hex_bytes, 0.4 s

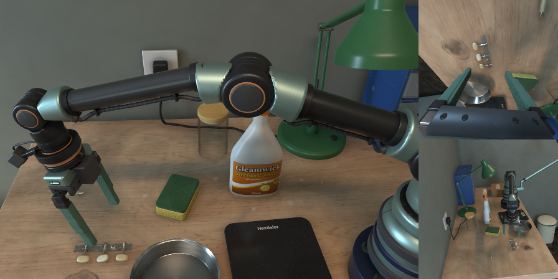R -189 548 460, 24 97 -3, 25 -3 97, 80. Camera 1513, 0 63 78, 100 0 0

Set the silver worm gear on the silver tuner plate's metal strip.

8037FA7C2800800800013
